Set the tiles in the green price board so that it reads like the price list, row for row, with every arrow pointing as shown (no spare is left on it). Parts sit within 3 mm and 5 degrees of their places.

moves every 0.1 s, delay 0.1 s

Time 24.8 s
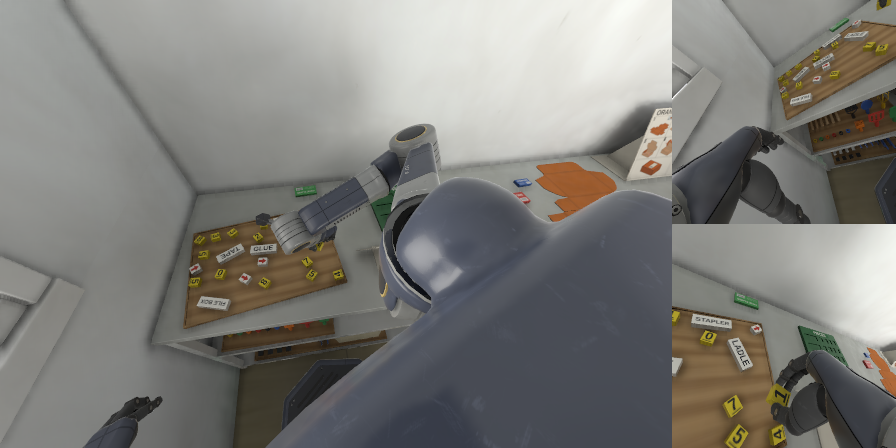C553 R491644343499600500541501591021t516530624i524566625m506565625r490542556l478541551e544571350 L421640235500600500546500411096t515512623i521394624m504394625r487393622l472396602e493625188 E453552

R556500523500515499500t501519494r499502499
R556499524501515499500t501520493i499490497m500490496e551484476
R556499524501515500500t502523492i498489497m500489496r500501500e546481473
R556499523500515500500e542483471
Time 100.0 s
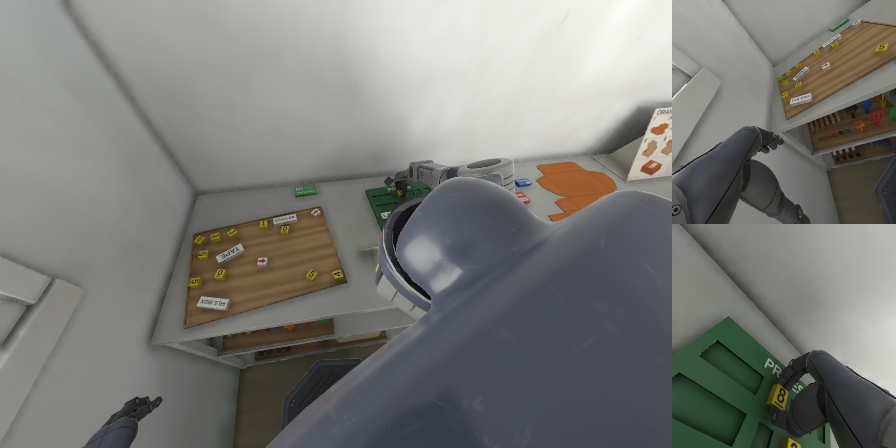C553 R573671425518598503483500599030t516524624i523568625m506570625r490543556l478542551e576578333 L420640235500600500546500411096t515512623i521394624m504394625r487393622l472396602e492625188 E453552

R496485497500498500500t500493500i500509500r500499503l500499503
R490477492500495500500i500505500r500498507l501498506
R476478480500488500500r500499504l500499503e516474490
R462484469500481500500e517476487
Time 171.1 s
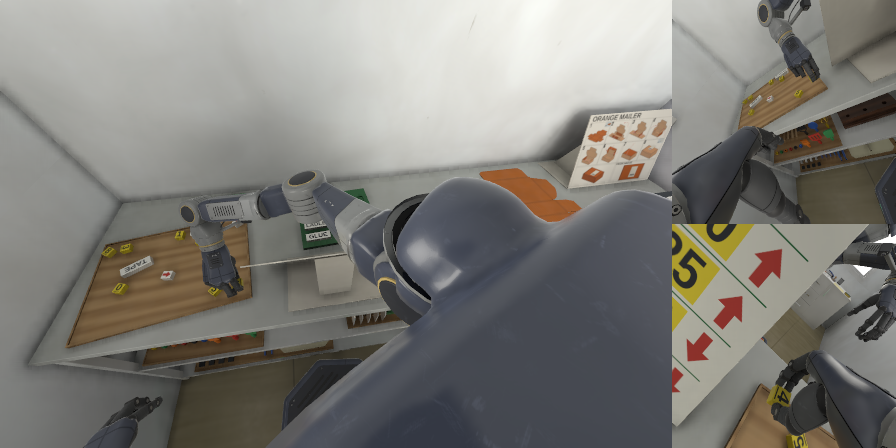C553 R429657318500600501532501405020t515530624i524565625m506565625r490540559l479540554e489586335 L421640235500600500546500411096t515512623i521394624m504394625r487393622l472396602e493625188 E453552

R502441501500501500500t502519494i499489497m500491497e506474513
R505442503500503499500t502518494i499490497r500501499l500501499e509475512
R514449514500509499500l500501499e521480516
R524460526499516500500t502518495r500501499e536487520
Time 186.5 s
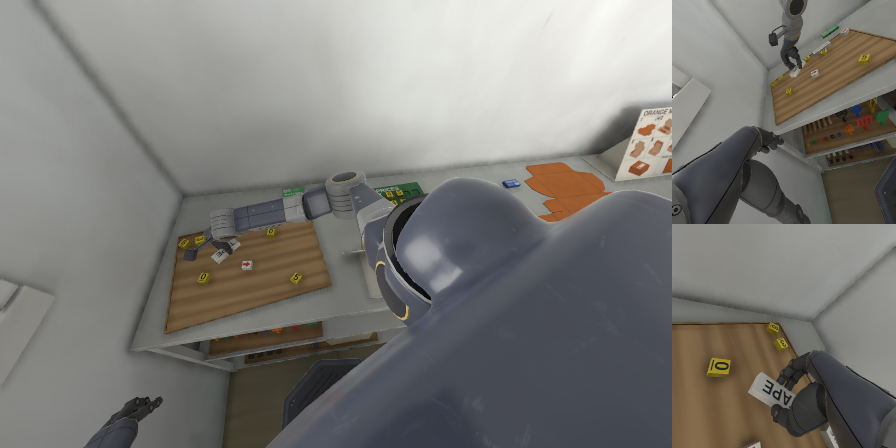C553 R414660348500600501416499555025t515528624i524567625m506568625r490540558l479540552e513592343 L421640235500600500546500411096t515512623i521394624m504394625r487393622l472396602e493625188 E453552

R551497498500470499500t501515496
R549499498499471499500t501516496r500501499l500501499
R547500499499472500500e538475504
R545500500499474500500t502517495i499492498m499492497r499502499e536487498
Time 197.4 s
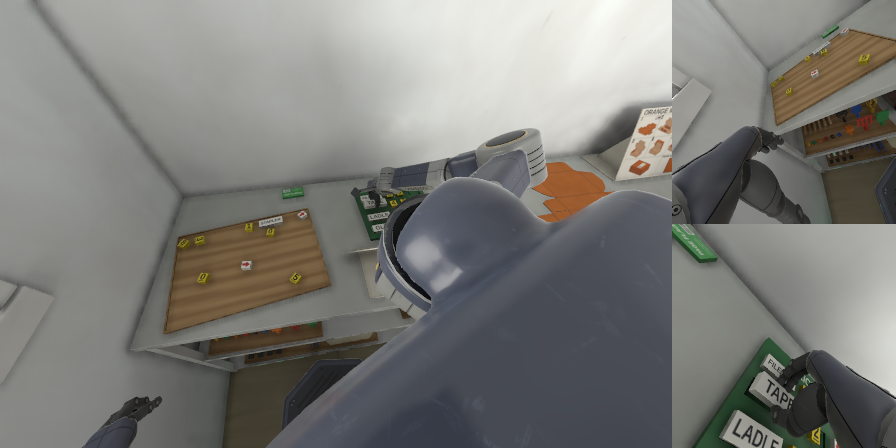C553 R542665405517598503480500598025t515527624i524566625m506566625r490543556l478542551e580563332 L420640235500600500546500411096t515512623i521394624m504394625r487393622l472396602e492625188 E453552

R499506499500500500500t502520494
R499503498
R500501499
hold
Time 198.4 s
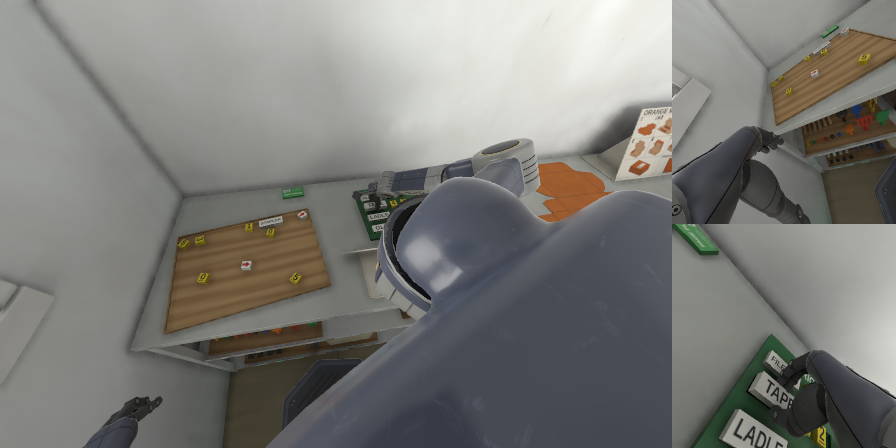C553 R542668405517598503480500598025t515527624i524566625m506567625r490543556l478542551e580568332 L420640235500600500546500411096t515512623i521394624m504394625r487393622l472396602e492625188 E453552

R499504499
R499504498
R500503498
hold
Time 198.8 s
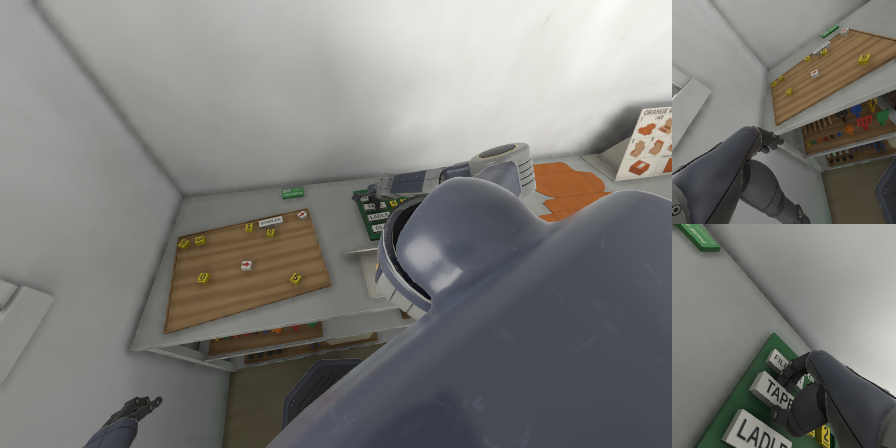C553 R542670405517598503480500598025t515527624i524566625m506566625r490543556l478542551e579570332 L420640235500600500546500411096t515512623i521394624m504394625r487393622l472396602e492625188 E453552

hold
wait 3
R500501499
hold
R500499500
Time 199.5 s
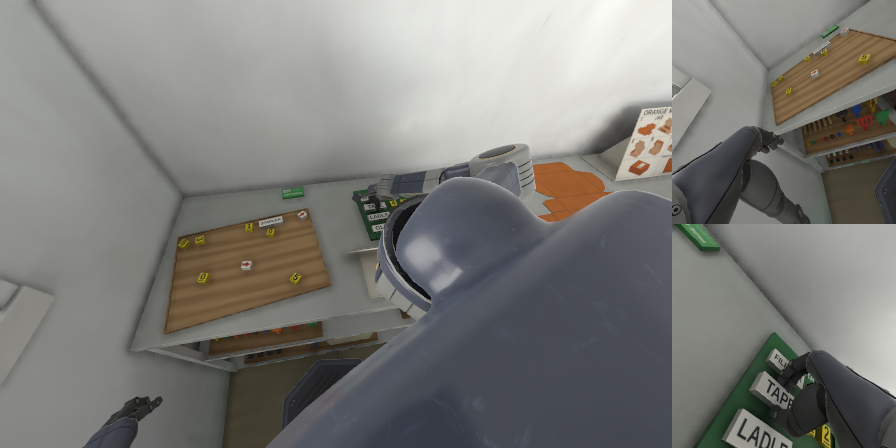C553 R542671405517599503480500598025t515527624i524566625m506566625r490543556l478542551e579570332 L420640235500600500546500411096t515512623i521394624m504394625r487393622l472396602e492625188 E453552

hold
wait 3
Rt501510497i499495499m500495498
Rt500499500i500499500m500499500
Rt500499500i500502500m500502500
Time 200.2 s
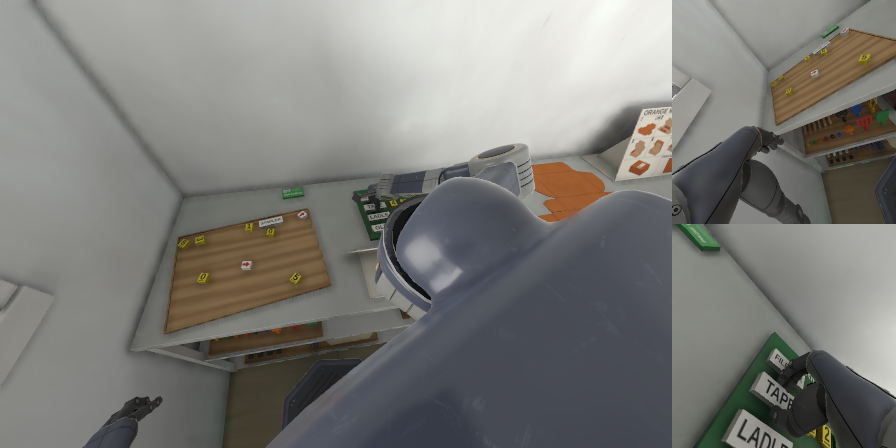C553 R542671406517598503480500598026t515526624i524566625m506566625r490543556l478542551e579570332 L420640235500600500546500411096t515512623i521394624m504394625r487393622l472396602e492625188 E453552

R500498499t500498500i500503500m500503500
R500497499t500497500i500504500m500504500
R500494498i500503500m500503500
R497485497r500499502l500499502
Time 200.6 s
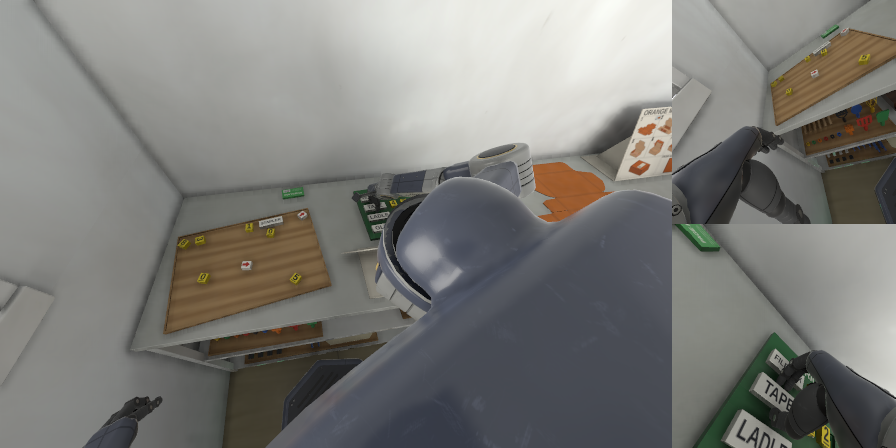C553 R542670406517598503480501598032t515523624i524570625m506570625r490543556l478542551e579570332 L420640235500600500546500411096t515512623i521394624m504394625r487393622l472396602e492625188 E453552

R491476496i500502500m500502500r501497503l500498504
R474476491500502499500r500498506l500499503e496488505
R457482485501503498500r500499504l501499505e488496511
R446488482501503498500e479504517
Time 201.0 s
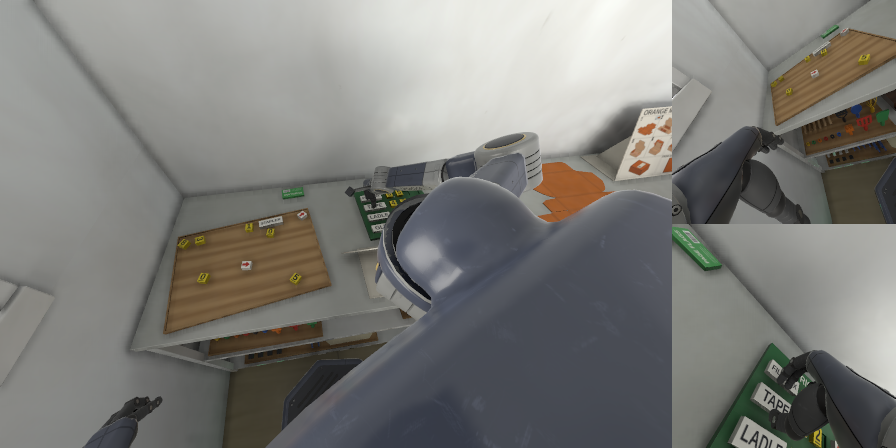C553 R534662403518598503481500598036t515521624i524572625m507572625r490540561l478540555e579565333 L420640235500600500546500411096t515512623i521394624m504394625r487393622l472396602e492625188 E453552

R444493481500503498500r500500502l501499504e474509519
R443496481500503498500r500500502l500500502e468510521
R444497481500503498500r500500502e461512522
R444498481500504498500r500500502l500500501e456513521
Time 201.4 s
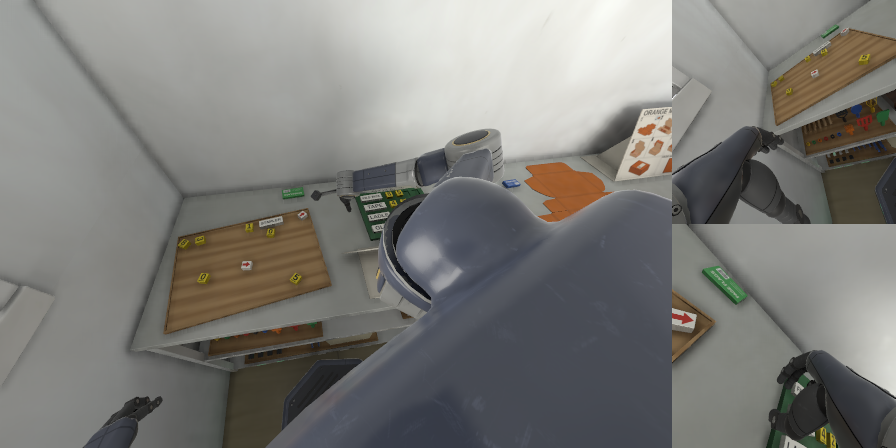C553 R510659395521598503486500599036t515521624i524572625m507572625r490540564l478539559e569568340 L420640235500600500546500411096t515512623i521394624m504394625r487393622l472396602e492625188 E453552

R444499481501504498500r500500502e452512519
R444500481501503497500e448512516
R445501481500503497500e448514511
R445503481500503498500e445514507
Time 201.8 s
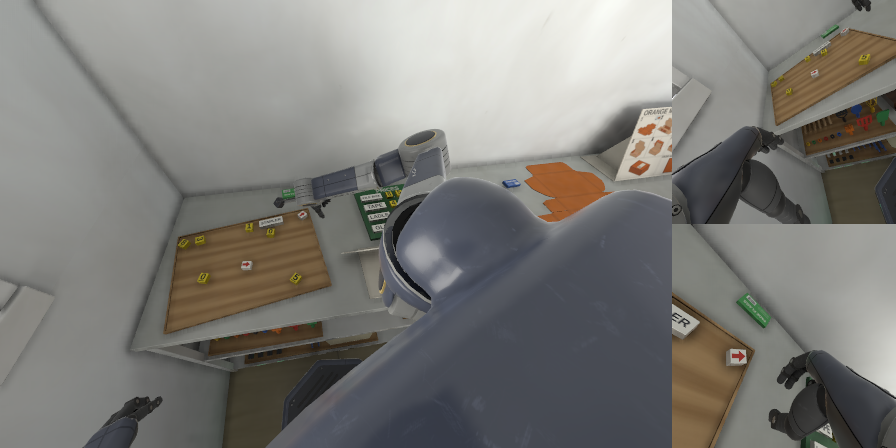C553 R486659388525597502491500600036t515521624i524572625m507572625r490540566l478539560e549573349 L421640235500600500546500411096t515512623i521394624m504394625r487393622l472396602e493625188 E453552

R444504481500503498500e441511503
R444504481500503498500e440513497
R445505481500503498500e440511492
R447507482501503498500
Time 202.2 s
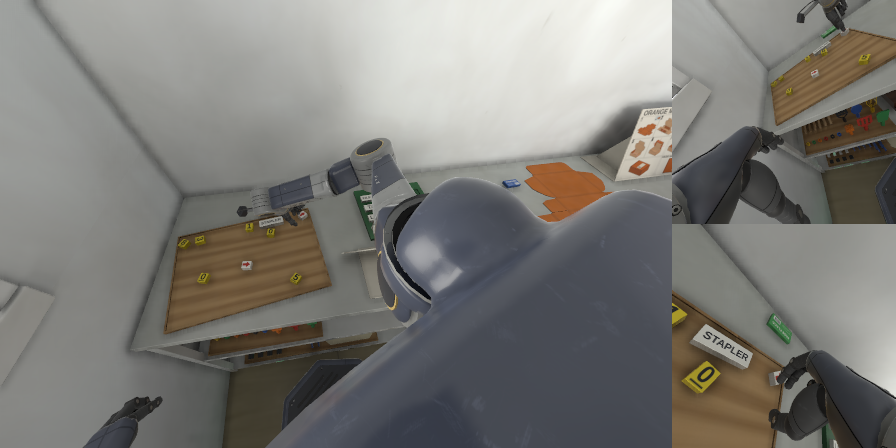C553 R462661380528596500496501600036t515521624i524572625m507572625r490540566l478539560e524579350 L421640235500600500546500411096t515512623i521394624m504394625r487393622l472396602e493625188 E453552

R449509483501503499500
R461510486500503499500
R475511490
R488508495
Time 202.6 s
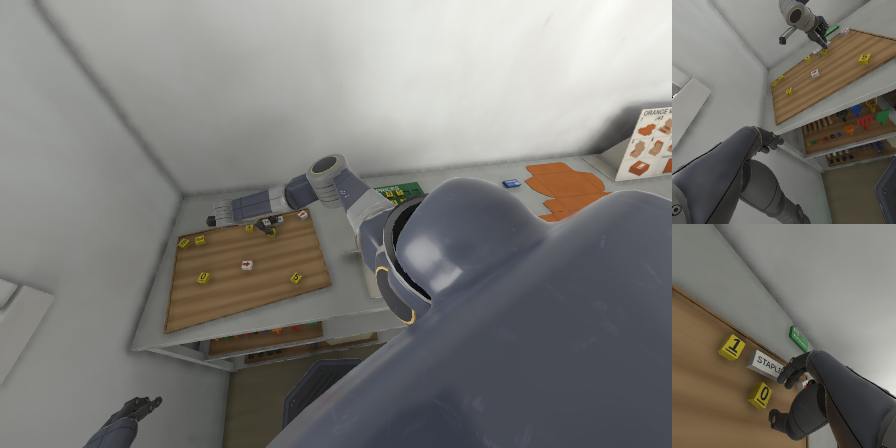C553 R443665374531595499501500600036t515521624i524572625m507572625r490540566l478539560e501584343 L421640235500600500546500411096t515512623i521394624m504394625r487393622l472396602e493625188 E453552

R497504499
hold
R501500500
hold
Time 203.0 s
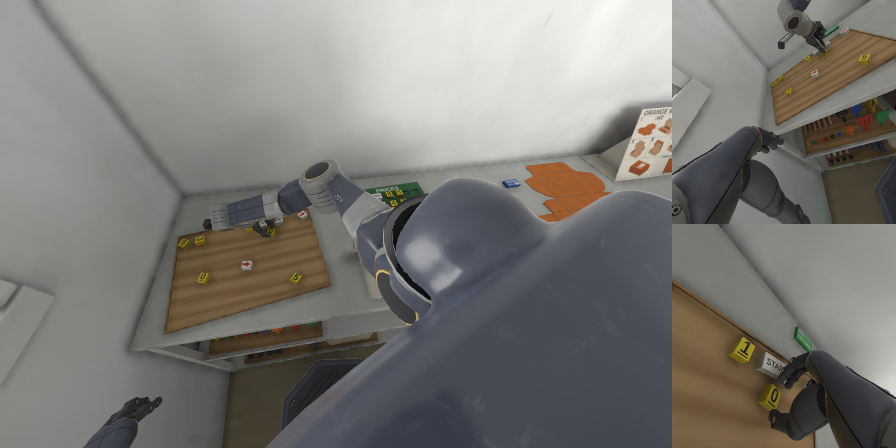C553 R441667373531595499501500600036t515521624i524572625m507572625r490540566l478539560e497585340 L421640235500600500546500411096t515512623i521394624m504394625r487393622l472396602e493625188 E453552

hold
R500502499501500499500
R500505499
R500507499
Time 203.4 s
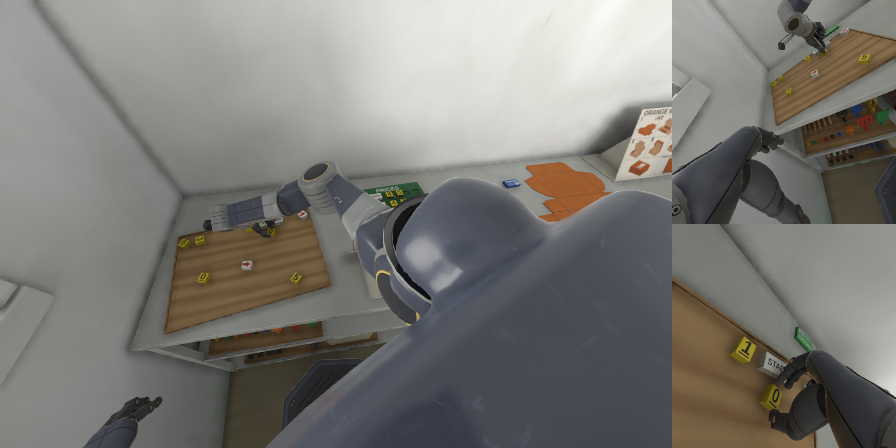C553 R441668373531595500501500600036t515521624i524572625m507572625r490540566l478539560e496586340 L421640235500600500546500411096t515512623i521394624m504394625r487393622l472396602e493625188 E453552

R501507499
R501504499
hold
hold
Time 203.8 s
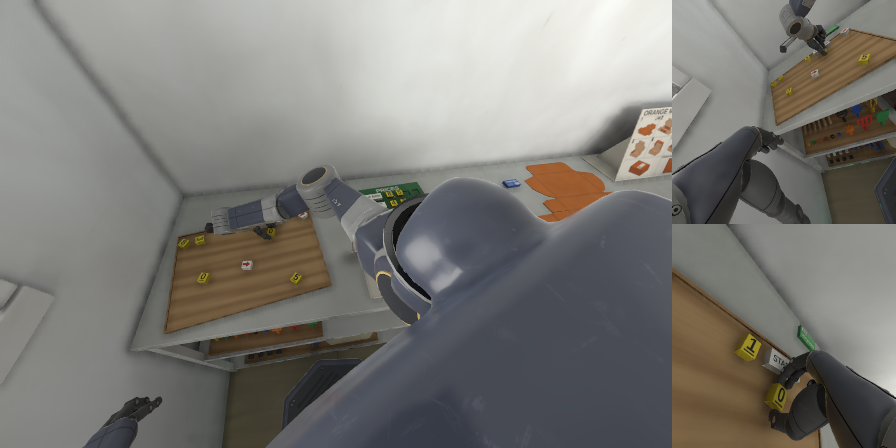C553 R441671373532595500501500600036t515521624i524572625m507572625r490540566l478539560e496587339 L421640235500600500546500411096t515512623i521394624m504394625r487393622l472396602e493625188 E453552

R500500500500500501500t500503500i500497500m500497500
R500501500t500504500m500496500
R501501500t500504500i500497500m500496500
Rt500504500i500497500m500496500
R501497500i500497500m500496500
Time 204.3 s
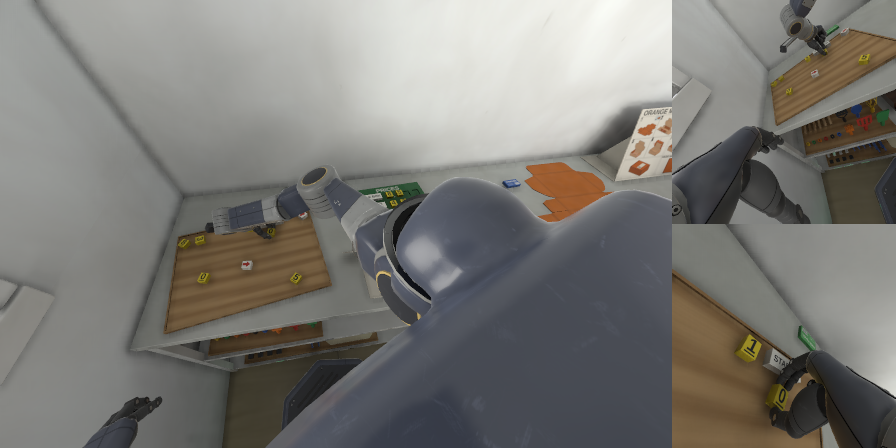C553 R441671374531595500501500600030t515525624i524569625m506569625r490540566l478539560e496588339 L421640235500600500546500411096t515512623i521394624m504394625r487393622l472396602e493625188 E453552

R501493499t500499500i500497500m500501500e500493502
R501486499t501513497i499496499m500495498r500500499l501500499
R503482500t503527491i498490497m499489495r500500497l501500497
R516481505500499500500t504534486i498486495m499484493
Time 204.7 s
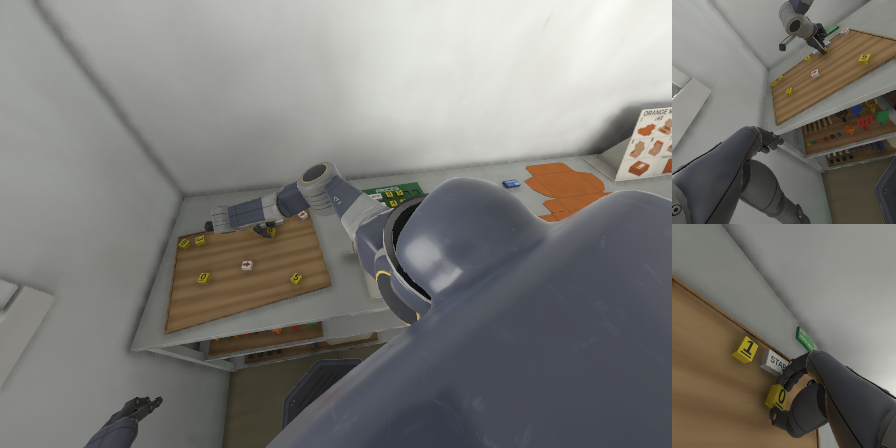C553 R441669374531595500501499600027t515525624i524567625m507568625r490540566l479539560e496586340 L421640235500600500546500411096t515512623i521394624m504394625r487393622l472396602e493625188 E453552

R533483512t503531488i498485495m499485494r500500497l501500497
R547487518499498500500i499484495m499484494r500500497l501500497e547487521
R555491521499497500500t503529489e553487518
R557494521500497500500t502527490i499486496m500486495r500500497l500500498e556489512
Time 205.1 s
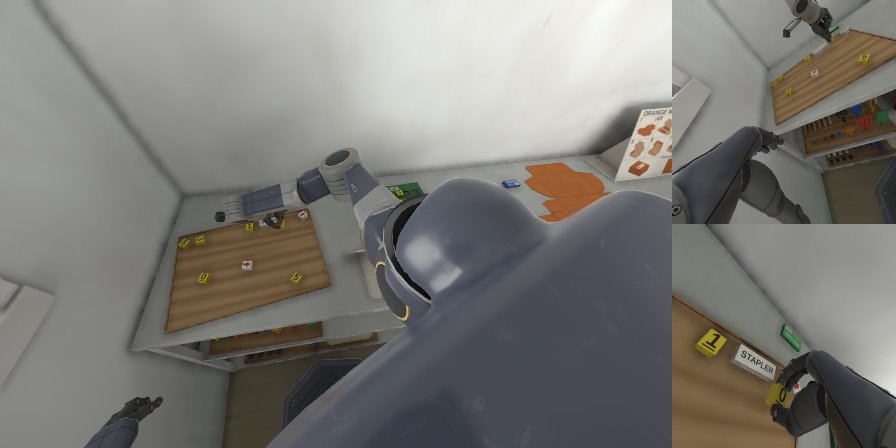C553 R453661378531595501499500600024t515528624i523568625m506567625r490540562l479539556e511581347 L421640235500600500546500411096t515512623i521394624m504394625r487393622l472396602e493625188 E453552

R557495521500498500500t502524492i498488497m500487496r500501497l500500498e554489507
R557495521500498500500t501521493i498489497m500489496l500500498e554491502
R557496521500498500500t501518494i499490497m499490496r500501498l500501498e552490498
R557497521500497500500t501516496i499491498m499491497e547489495
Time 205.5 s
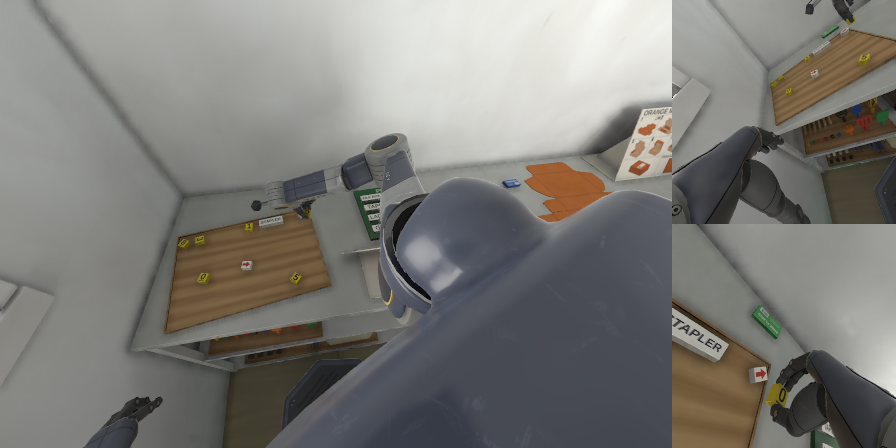C553 R478659388530595501495500600024t515528624i523568625m507567625r490540558l479539553e535576350 L421640235500600500546500411096t515512623i521394624m504394625r487393622l472396602e493625188 E453552

R557498521t501515496i499492498r499501499e544489492
R556499521500498500500t501516495l500501499e542489489
R556499521500497500500t501517495m500492497r500501499e541489486
R557499520500497500500t501518495r500501499l500501499e537490485
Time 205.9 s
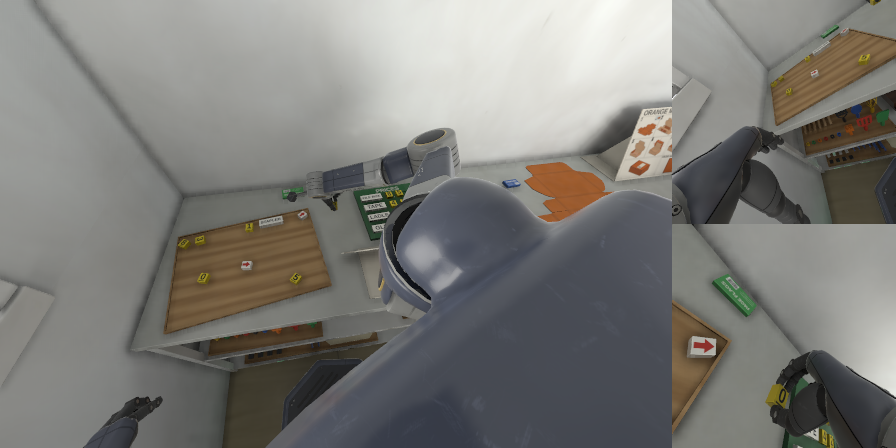C553 R503659398530595502492500600025t515527624i523567625m506567625r490541557l478540552e555571347 L421640235500600500546500411096t515512623i521394624m504394625r487393622l472396602e493625188 E453552

R557499520501498500500t501521494i499490498m500490497r500502499e533492484
R557499521501498500500t501522493i499490497m500489496e530493483
R557500521500497500500t501521493e523493486
R556501521500497500500t501520494i499490497m499489496e520493486
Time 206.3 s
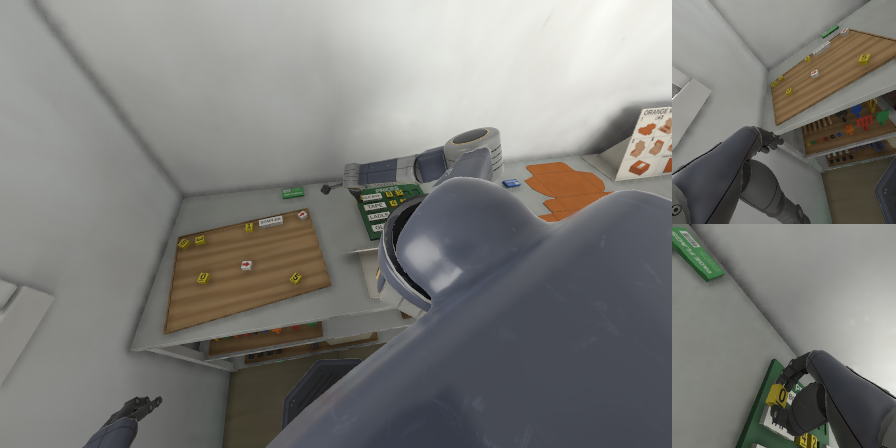C553 R528659407530595504488500599025t515528624i523567625m507567625r490543556l478541551e570567340 L420640235500600500546500411096t515512623i521394624m504394625r487393622l472396602e492625188 E453552

R556501521501498500500e516497488 Le499501500
R557502521501498500500e515506488
R556502521500497500500e512509489
R555503520500497500500t501519495i499492498m500490497e507513493
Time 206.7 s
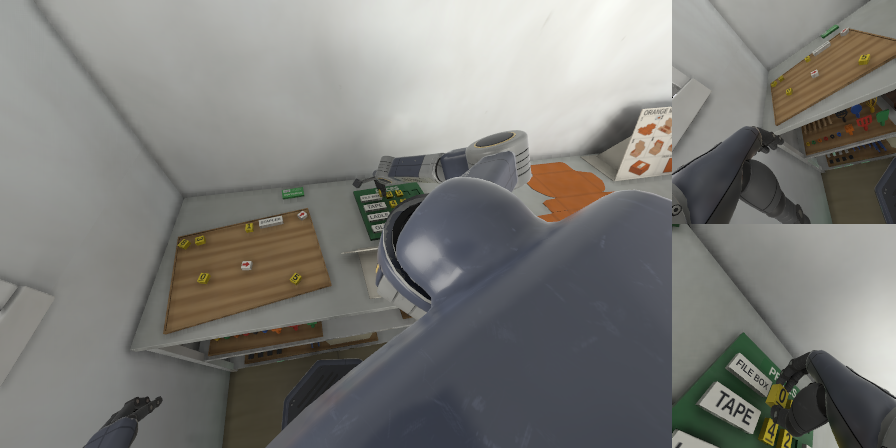C553 R553660417530595505484500599025t515527624i523567625m506567625r490543556l478541551e577566334 L420640235500600500546500411096t515512623i521394624m504394625r487393622l472396602e492625188 E453552

R553506519501497499500e504520493
R544509515t501518495m500491497
R532510511500498500500
R516510505t501516495i499493498
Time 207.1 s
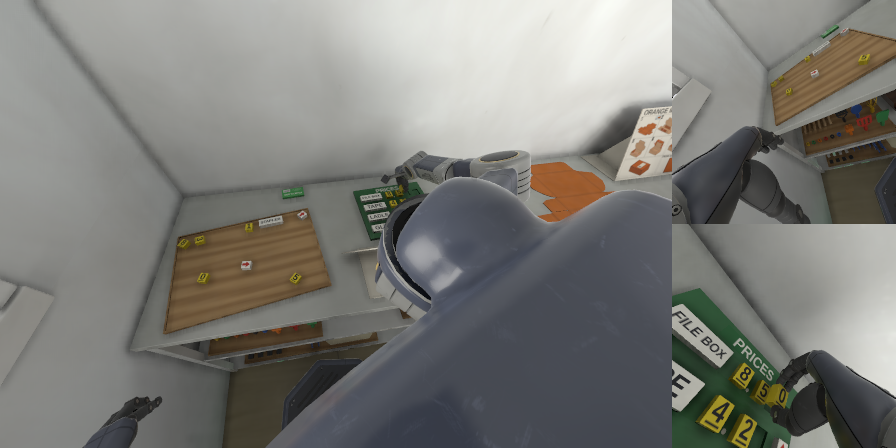C553 R575663425530595506481500598025t515527624i523567625m507567625r490543556l478541551e579574331 L420640235500600500546500411096t515512623i521394624m504394625r487393622l472396602e492625188 E453552

R505509500t501515496m499492497
R499506499
R499503499
Rt501516495
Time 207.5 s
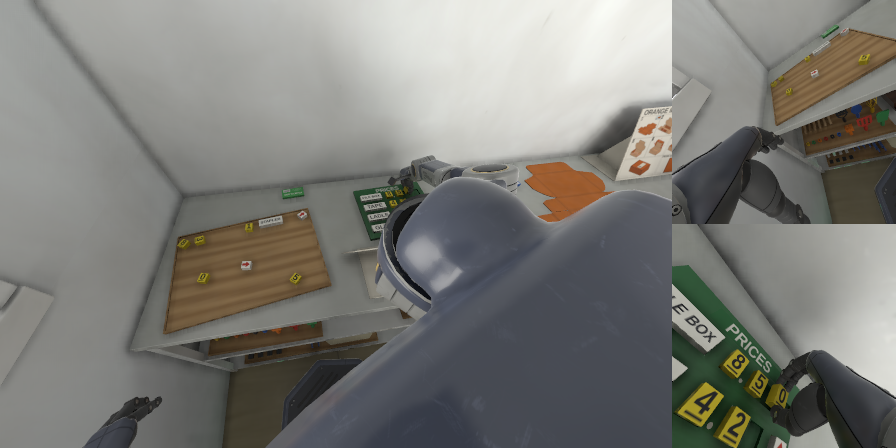C553 R579667427530595506479500598025t515527624i523567625m506567625r490543556l478541551e577579331 L420640235500600500546500411096t515512623i521394624m504394625r487393622l472396602e492625188 E453552

hold
R499499499
Rt501518495i500492498m500491496
Rt502520494i499491498m500490496
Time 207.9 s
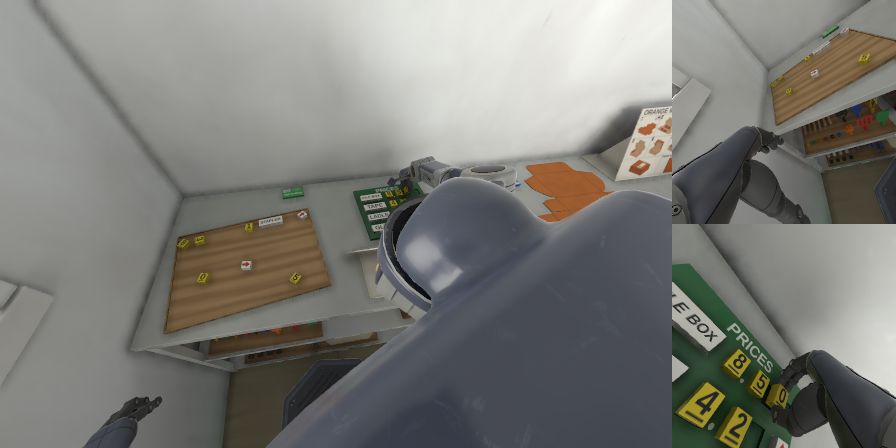C553 R579668427530595506479500598025t515527624i523567625m506567625r490543556l478541551e577580331 L420640235500600500546500411096t515512623i521394624m504394625r487393622l472396602e492625188 E453552

hold
hold
R499500498
R499502497t501520494
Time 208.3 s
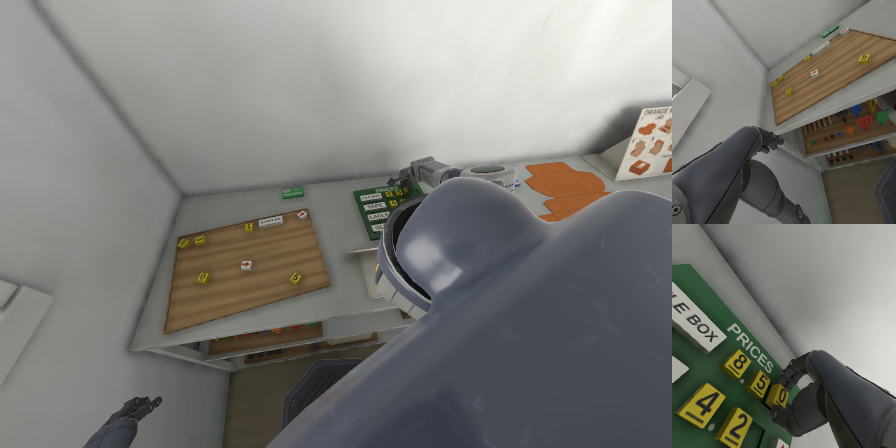C553 R579668427530595506479500598025t515527624i523567625m506567625r490543556l478541551e577580331 L420640235500600500546500411096t515512623i521394624m504394625r487393622l472396602e492625188 E453552

R499504497500499500500
R500504498
R500504499
R500504499
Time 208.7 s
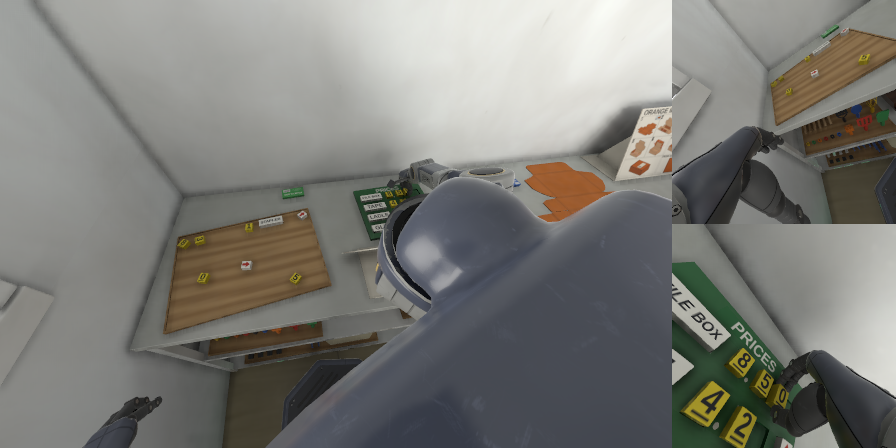C553 R579670427530595506478500598025t515527624i523567625m506567625r490543556l478541551e577581331 L420640235500600500546500411096t515512623i521394624m504394625r487393622l472396602e492625188 E453552

hold
hold
R500502498
hold
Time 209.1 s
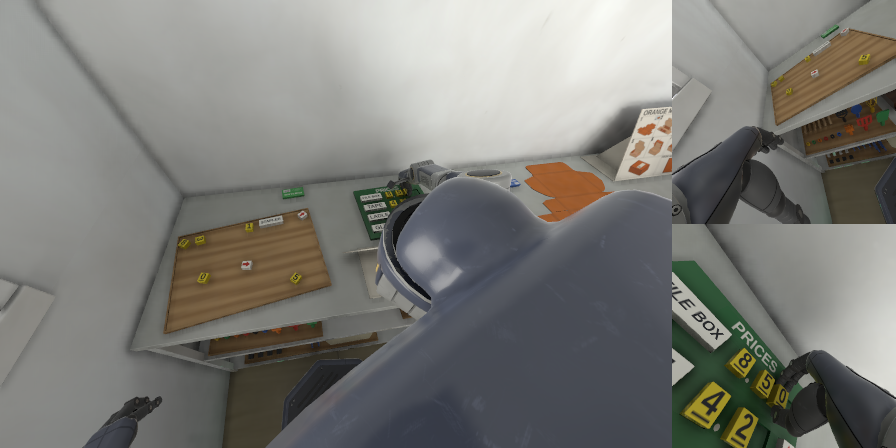C553 R579670427529595507478500598025t514527624i523567625m506567625r490543556l478541551e576582332 L420640236500600500546500411096t515512623i521394624m504394625r487393622l472396602e492625188 E453552

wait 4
R500501498t501510498i500496499m500495499
Rt500499500i500499500m500499500
Rt500499500i500502500m500501500
R500500498t500498500i500503500m500503500
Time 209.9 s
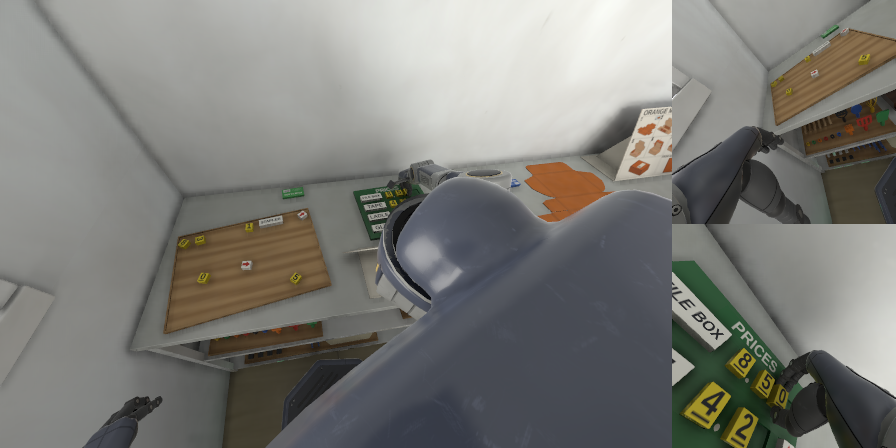C553 R579670427529595507478500598026t514526624i523567625m507567625r490543556l478541551e576582331 L420640236500600500546500411096t515512623i521394624m504394625r487393622l472396602e492625188 E453552

R500499498t500498500i500505501m500504500
R499495498t500492500i500510501m500508500r500499502l500499501
R496485497500501500500t500492500i501512500m500508500r500496504l501497503
R490476495500503501500t501494500i501507500r500499505l501498505
